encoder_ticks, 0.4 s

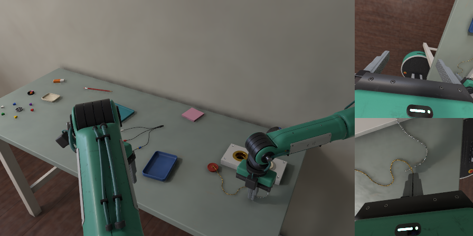R joints 15 29 -48 97 -150 85 -40, 444 -176 26, 0 0 -100, -100 8 0, 0. L joints 59 28 -58 82 60 -100 43, 667 187 286, 0 0 -100, 0 -100 0, 110. Torso joints 865. Camera 324 470 802, 42 -69 -59, -86 -50 -3
2215,2375,1499,3149,340,3020,1590,0,2714,2368,1384,2976,2732,915,2537,110,865

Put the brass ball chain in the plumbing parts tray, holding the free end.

2280,2389,1544,3191,388,3101,1570,0,2715,2369,1384,2976,2732,914,2537,110,864
